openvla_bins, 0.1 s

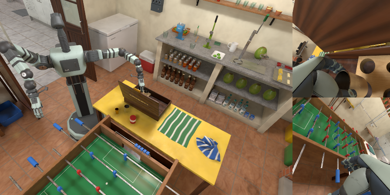R -759 100 1169, -8 70 71, 39 68 -62, 81, tips 13 -10 103, 18 89 104, 3 90 105, -11 90 102. L -61 -81 1651, -8 69 72, -34 -70 63, 42, tips 14 -12 104, 20 -65 105, 6 -68 106, -8 -36 46. Base. Camera 1281, 8 -70 -71

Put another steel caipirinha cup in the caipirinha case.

128 128 128 128 128 128 255 128 128 128 128 128 128 128 128 128 128 128 128 129 136 133 129 130 129 85 128 128 128 128 128 128 128 128 128 128 128 128 128 128 128
